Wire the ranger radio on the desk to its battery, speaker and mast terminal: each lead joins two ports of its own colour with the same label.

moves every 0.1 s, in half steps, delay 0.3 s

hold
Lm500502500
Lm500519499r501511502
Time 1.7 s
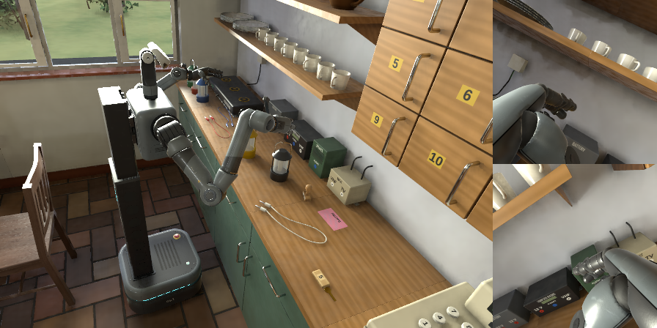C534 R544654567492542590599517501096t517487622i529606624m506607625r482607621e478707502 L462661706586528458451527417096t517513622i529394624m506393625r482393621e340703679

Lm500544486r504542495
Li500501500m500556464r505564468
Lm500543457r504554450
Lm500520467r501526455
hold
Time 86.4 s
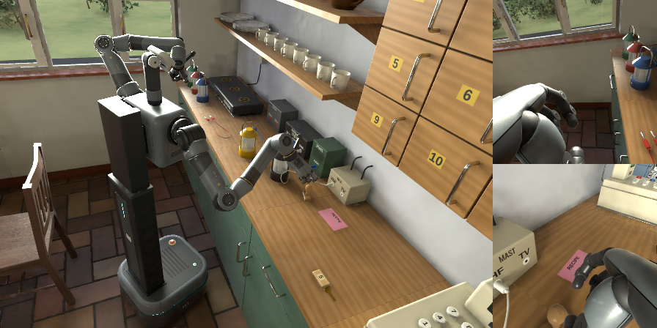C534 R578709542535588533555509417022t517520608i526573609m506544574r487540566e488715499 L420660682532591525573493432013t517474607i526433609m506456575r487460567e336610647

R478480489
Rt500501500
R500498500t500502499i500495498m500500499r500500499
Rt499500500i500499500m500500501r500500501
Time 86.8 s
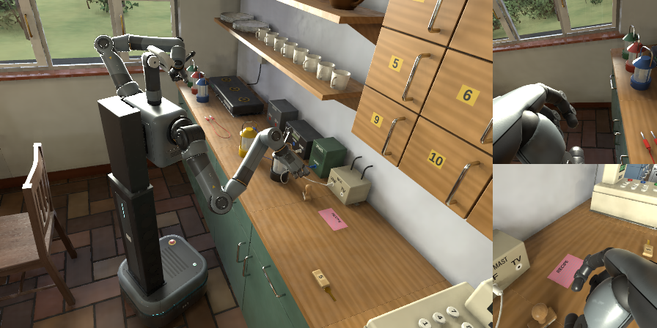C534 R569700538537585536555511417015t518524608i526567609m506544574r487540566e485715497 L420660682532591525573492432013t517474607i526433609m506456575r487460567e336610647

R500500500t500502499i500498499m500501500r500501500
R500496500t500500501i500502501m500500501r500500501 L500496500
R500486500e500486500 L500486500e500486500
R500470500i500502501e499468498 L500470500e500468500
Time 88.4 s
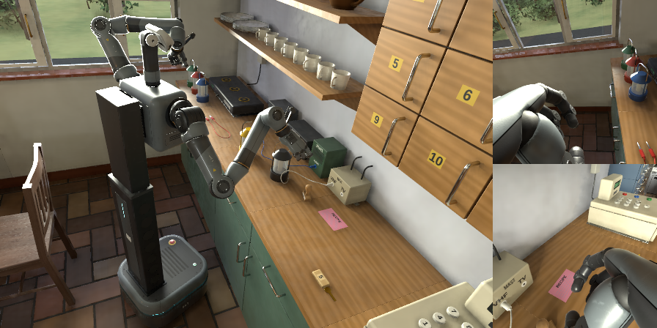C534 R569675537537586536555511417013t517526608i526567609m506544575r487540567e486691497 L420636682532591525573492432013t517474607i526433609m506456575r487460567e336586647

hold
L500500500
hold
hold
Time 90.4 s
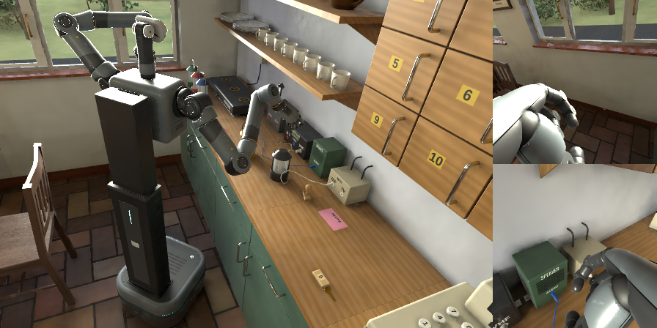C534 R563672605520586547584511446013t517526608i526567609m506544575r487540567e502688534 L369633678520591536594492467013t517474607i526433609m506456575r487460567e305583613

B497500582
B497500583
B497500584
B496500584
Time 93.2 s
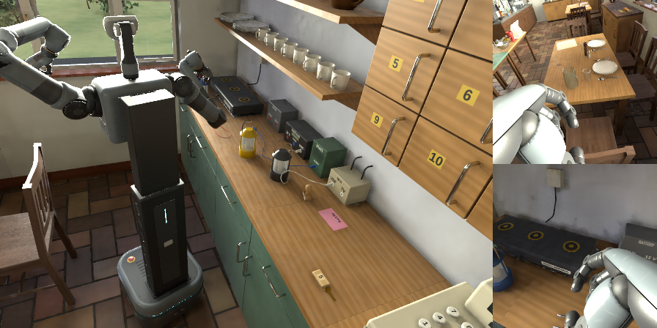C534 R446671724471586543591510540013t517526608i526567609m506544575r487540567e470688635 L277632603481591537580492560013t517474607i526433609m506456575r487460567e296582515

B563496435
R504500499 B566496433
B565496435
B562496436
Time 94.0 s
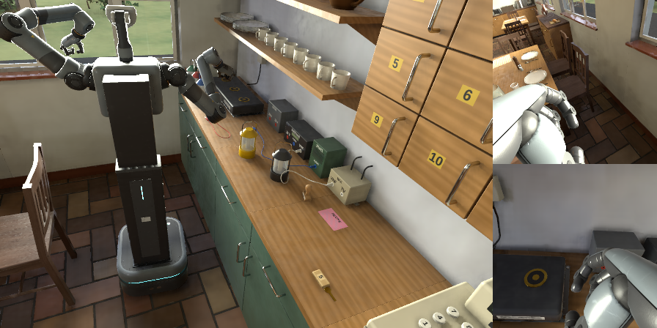C534 R479672741489586550599510504013t517526608i526567609m506544575r487540567e469688647 L278633690496591541596492527013t517474607i526433609m506456575r487460567e265582593

R499498496 B525499475
L500498490 B515499487
R496496495 L498498488
hold
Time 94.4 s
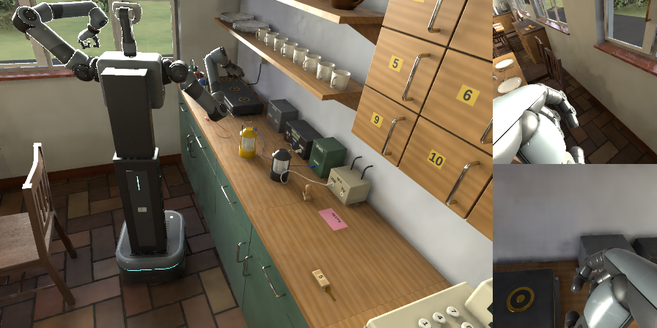C534 R493672744496586551599511490013t517526608i526567609m506544575r487540567e470688652 L287633721501591541599493514013t517474607i526433609m506456575r487460567e260582633

R499496493
hold
hold
hold
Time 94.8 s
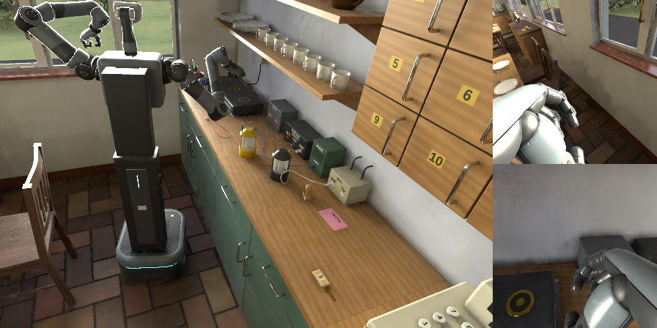C534 R492671744496586551599511490013t517526608i526567609m506544575r487540567e470688654 L286632721501591541599492514013t517474607i526433609m506456575r487460567e260582634

hold
hold
hold
hold
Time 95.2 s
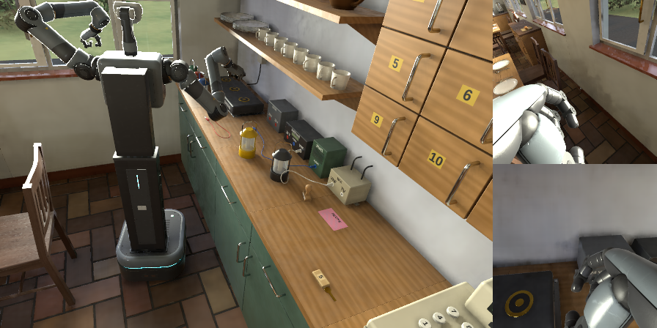C534 R493672744496586551599511490013t517526608i526567609m506544575r487540567e470688654 L287633722501591541599493513013t517474607i526433609m506456575r487460567e260583634

R513520487499496498500 B500500500
R527542476497494500500
R540558460497492500500
R547570450496488498500
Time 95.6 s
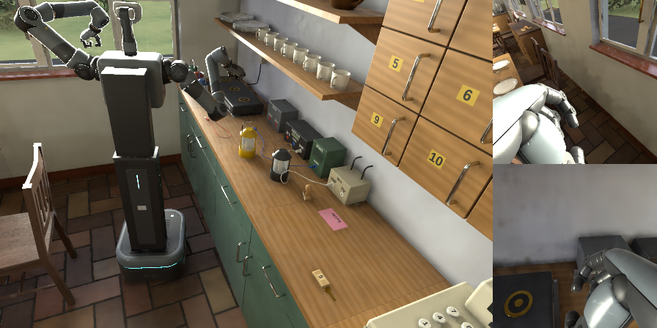C534 R494673743496586551599510491013t517526608i526567609m506544575r487540567e470688651 L287632721501591541599492513013t517474607i526433609m506456575r487460567e260582634

R551576446496488498500e470504409
R550576447496488498500e471498416
R550576450496488498500e470496427
R550576450496488498500e470494437
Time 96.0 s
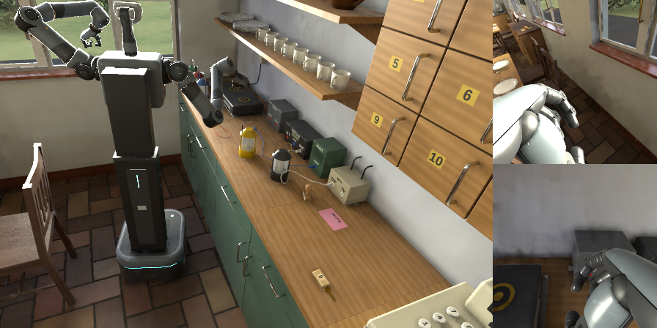C534 R504688732492588548600509499013t517526608i526567609m506544575r487540567e464691634 L287632721501591541599492513013t517474607i526433609m506456575r487460567e260582634

R551578449496488498500e473492444
R551578449496488498500e480490452
R551576449496488498500
R550576447496488498500
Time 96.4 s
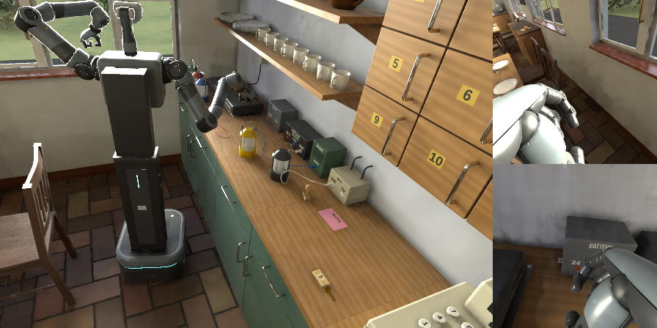C534 R515706721489589543599509508013t517526608i526567609m506544575r487540567e458689620 L287632722501591541599492513013t517474607i526433609m506456575r487460567e260582634

R548576448495488497500
R546572452496488495500
R540560460497492497500
R529542472499494498500
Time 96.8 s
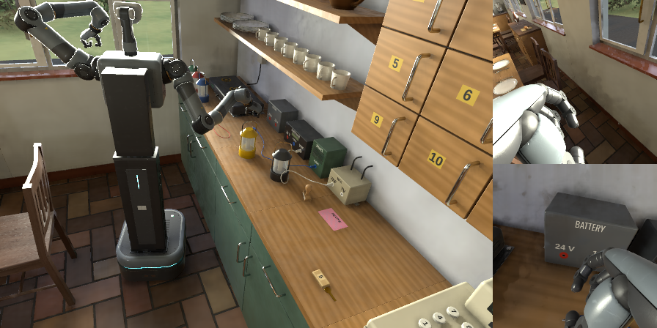C534 R524721710486591539598508517013t517526608i526567609m506544575r487540567e455687614 L287632721501591541599492513013t517474607i526433609m506456575r487460567e260583634

R514520486
hold
hold
hold
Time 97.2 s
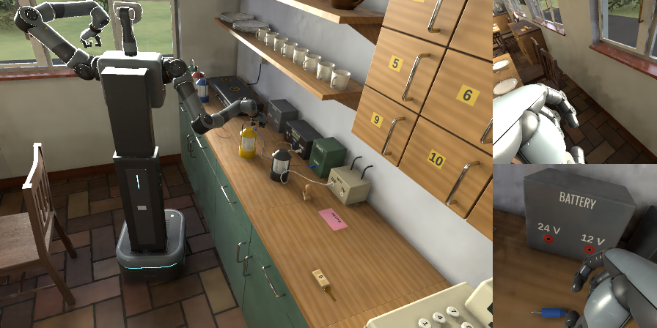C534 R532732702485592537597507523013t517526608i526567609m506544575r487540567e455685611 L287632721501591541599492513013t517474607i526433609m506456575r487460567e260583634

R500500500
hold
R500502500
hold
hold
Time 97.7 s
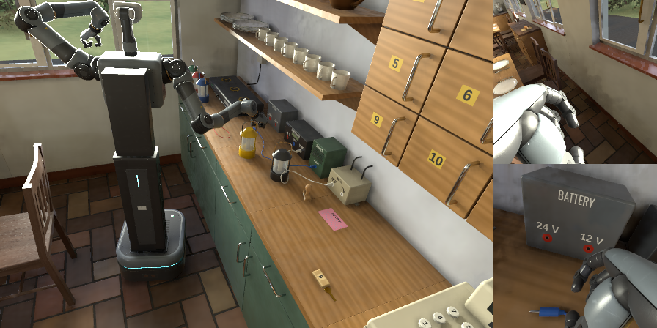C534 R532732702485592537597507523013t517526608i526567609m506544575r487540567e455685611 L287632721501591541599492513013t517474607i526433609m506456575r487460567e260583634

R500500500
hold
R500502503
R494516512498498501500
R491530520
R490538523500496500500e501510517
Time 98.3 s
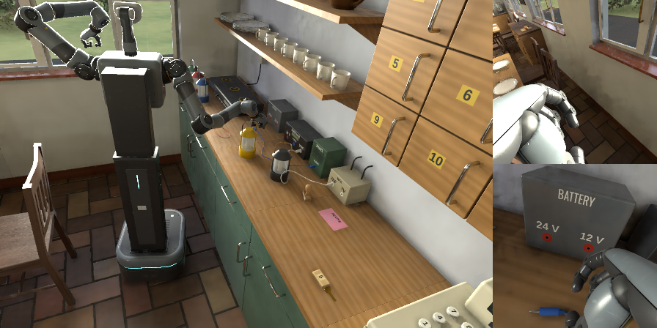C534 R532733702485592537597507523013t517526608i526567609m506544575r487540567e455686611 L287632721501591541599492513013t517474607i526433609m506456575r487460567e260583634

R491538520e501508514
R495530509e499508511
R498520501
R500510500
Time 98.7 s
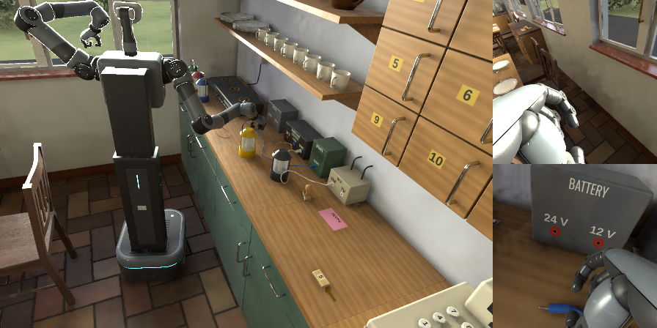C534 R530740707484592536596507525013t517526608i526567609m506544575r487540567e455688614 L287632721501591541599492513013t517474607i526433609m506456575r487460567e260582634

hold
hold
Rt500503500i500497500
R499502498t500506500i500495500
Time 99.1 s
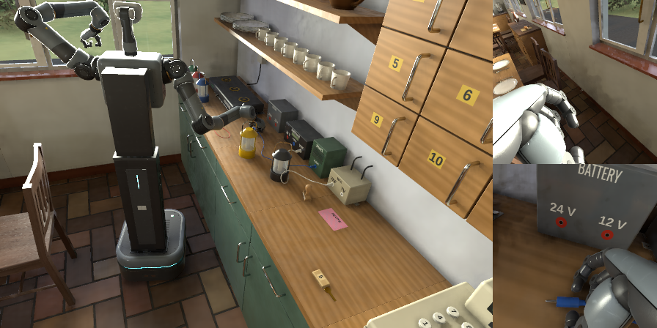C534 R530743707484592536596507525013t517526608i526567609m506544575r487540567e455689615 L287632721501591541599492513013t517474607i526433609m506456575r487460567e260582634

Ri500495500
Ri500495500
Ri500495500
Ri500495500
Rt500501500i500495500
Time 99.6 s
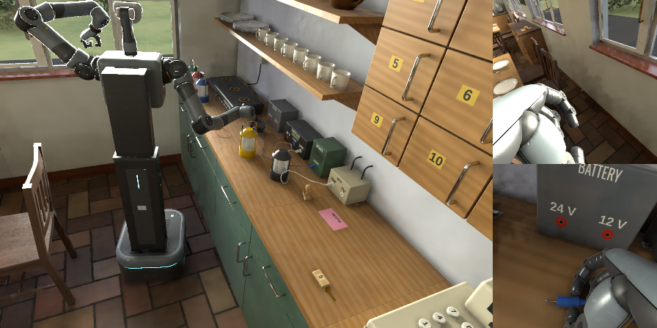C534 R530744707484592536597507525005t518531608i525562609m506544575r487540567e455689615 L287632721501591541599492513013t517474607i526433609m506456575r487460567e260582634

Rt500503500i500495500
Rt500501499i500498499
Rt500505497i500495496m500500498r500500498
Rt501509495i500492494m500500497r500500497
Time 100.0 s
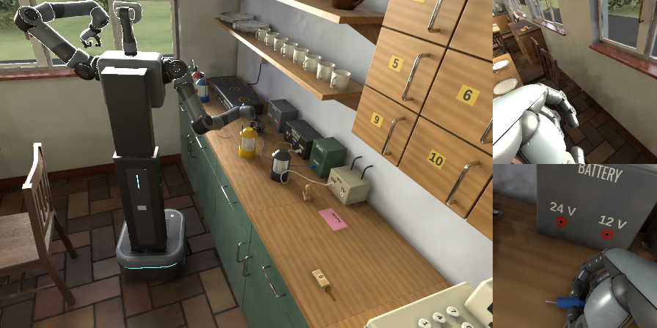C534 R529743707484592536597507525002t518532608i525557610m506544575r487540567e455689615 L287632721501591541599492513013t517474607i526433609m506456575r487460567e260582634

hold
Rt501505498i500495498m500500497r500500497
R500496500t501504499i500496499m500500497r500500497
R502476499m500500497
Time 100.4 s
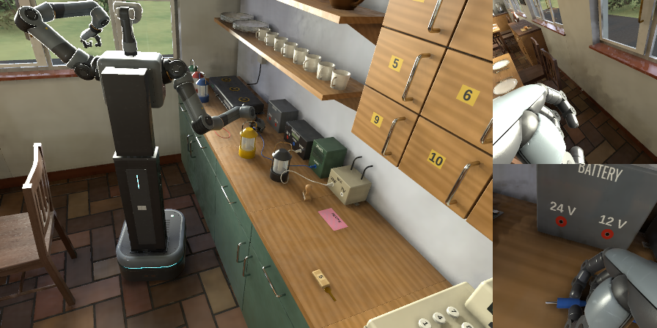C534 R530744707484592536597507525000t517533607i525555608m506544573r487540565e455689615 L287632721501591541599493513013t517474607i526433609m506456575r487460567e260582634

R503456495500504500500m500500497r500500497
R510454484498516501500m500500497
R519462469498526501500
R522480464500532500500t502505498m500500497r500501497
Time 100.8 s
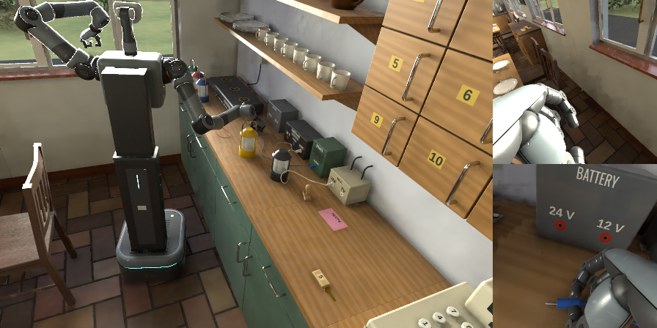C534 R530739707484592536597507524000t517533607i525555609m506544569r487540561e455688614 L287632721501591541599493513013t517474607i526433609m506456575r487460567e260582634

R526496462500534500500m500500497
R526500462498536501500i500495497
R526502462500536503500i500496498m500501498r500501499
R526502462501534502500i499495497
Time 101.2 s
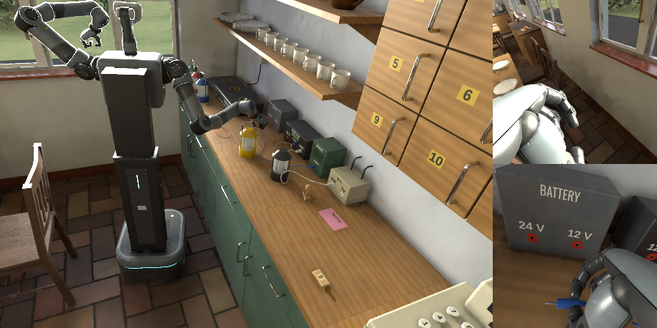C534 R535734699493592539600508501000t517533607i525555609m506544566r487541558e451690614 L287632721501591541599492513013t517474607i526433609m506456575r487460567e260582634

R526502462500534500500i500496498m500501499r500501499
R526502462498536501500r500501499
R524502463498536501500e498508514
R526500462500534500500t501506497i499494497
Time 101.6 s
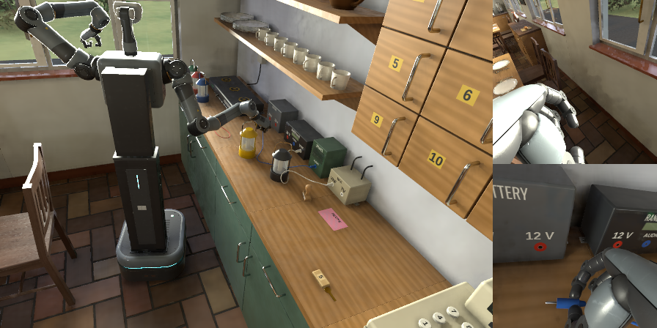C534 R541734690502592540596509474000t517533608i525555609m506545564r487542557e448693617 L287632721501591541599493513013t517474607i526433609m506456575r487460567e260582634

R526500462500534500500t501505498i500496498
R526502462500536500500
R525502464500536500500
R524502463498536501500
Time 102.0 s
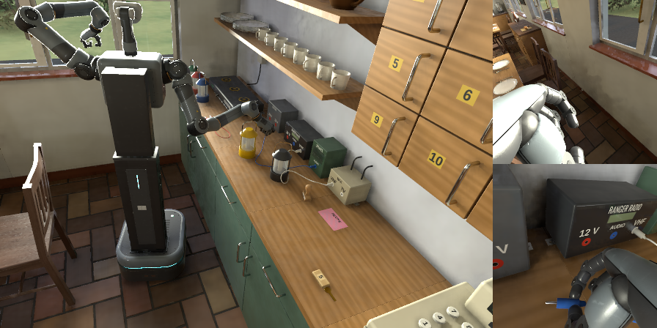C534 R547734681512592538586510449000t517533607i525555609m506545563r486543556e448695620 L287632721501591541599492513013t517474607i526433609m506456575r487460567e260582634

R526500462498534501500
R527500463500534500500
R525500464501536502500e516500520
R526500462500536500500
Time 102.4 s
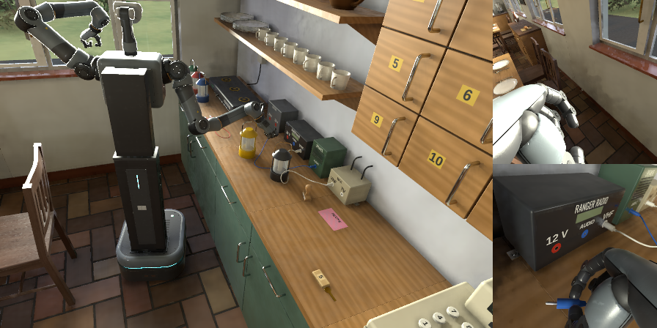C534 R552735674520592534571510430000t517533607i525555609m506545563r486543556e448697624 L287632721501591541599492513013t517474607i526433609m506456575r487460567e260582634

R526500462500534500500
R526500462500536500500
R525502464500536500500
R527500463500534500500
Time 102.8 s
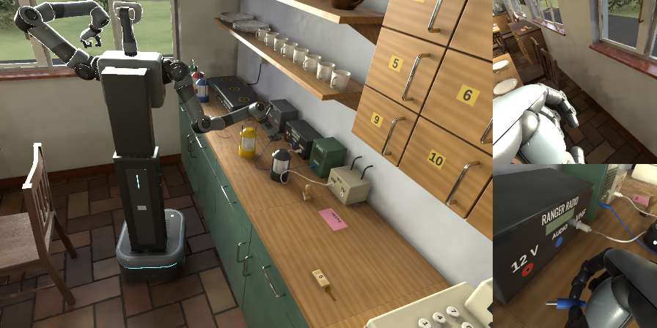C534 R557735665528592528550511414000t517533607i525555609m506545563r486543556e452697629 L287632721501591541599492513013t517474607i526433609m506456575r487460567e260583634

R527500463501534502500t502505498
R527500463500536500500
R525500464500534500500
R519500472500526500500
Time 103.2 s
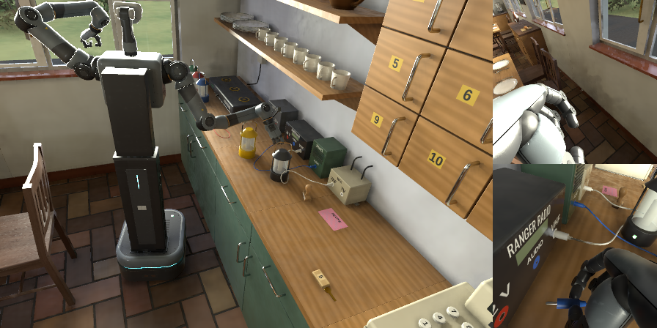C534 R563735656535592521525512404000t517533607i525555609m506545563r486543556e457696635 L287632721501591541599492513013t517474607i526433609m506456575r487460567e260583634

R514500479500518500500
R508500491500510500500
hold
hold
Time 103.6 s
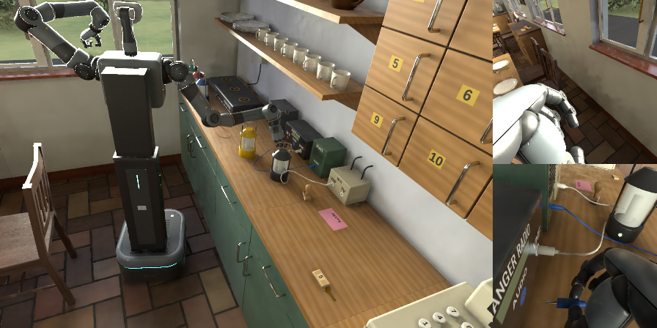C534 R569735649538592512501513401000t517533607i525555609m506545563r486543556e464693641 L287632721501591541599492513013t517474607i526433609m506456575r487460567e260583634

hold
R508500504
R516500507500498497500
R520500509502498496500
R518502509
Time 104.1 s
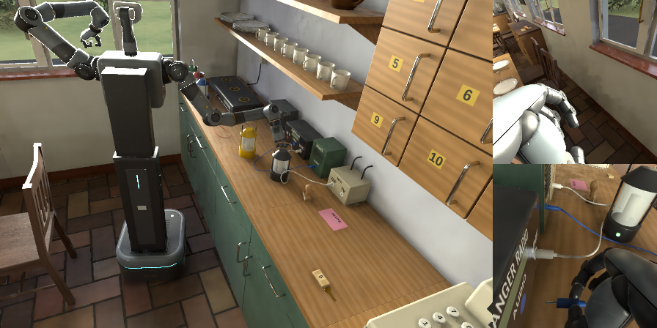C534 R569735648538592512500513401000t517533607i525555609m506545563r486543556e464692642 L287632721501591541599492513013t517474607i526433609m506456575r487460567e260582634

R511500507
hold
hold
hold
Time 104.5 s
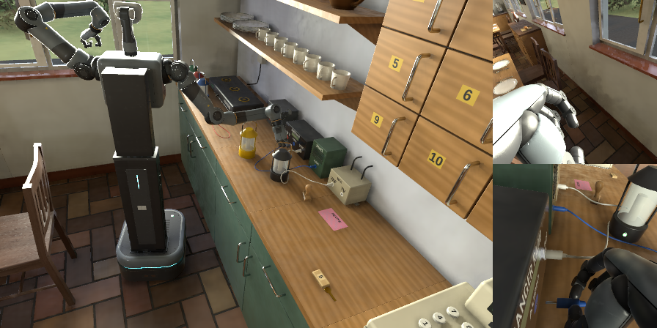C534 R573735650540591512501513401000t517533607i525555609m506545563r486543556e467690644 L287632721501591541599493513013t517474607i526433609m506456575r487460567e260582634

R499500498
hold
R503502500
R507502502500500497500
R509500505
